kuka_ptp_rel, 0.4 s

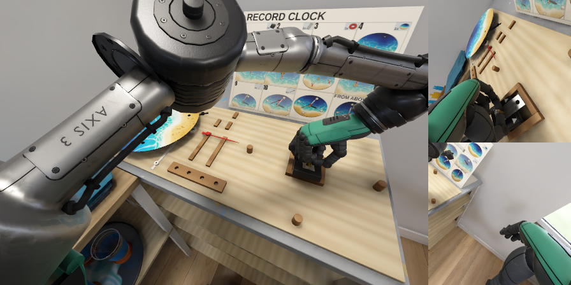R joints 3 67 72 124 89 -116 13, 327 -449 244, 0 0 -100, 100 0 0, 96, tips 15 -12 123, 21 106 124, 4 106 125, -13 107 122, -28 104 102. L joints 122 -12 -116 62 115 -113 145, 475 -42 41, -28 2 -96, -8 -100 1, 0, tips 18 -35 106, 19 -55 109, 7 -44 64, -10 -41 57, -22 -41 52. Torso joints 150. Base. Head 23 32. Camera 191 35 369, 62 33 -71, 38 -92 -10

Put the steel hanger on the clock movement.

L: PTP_REL {A1 -1.69, A2 3.86, A3 6.24, A4 7.31, A5 -10.00, A6 0.63, A7 9.17}
L: SET_middle({middle_x 0.0, middle_y -0.9, middle_z -0.3})
L: SET_ring({ring_x -0.1, ring_y -1.1, ring_z -1.0})
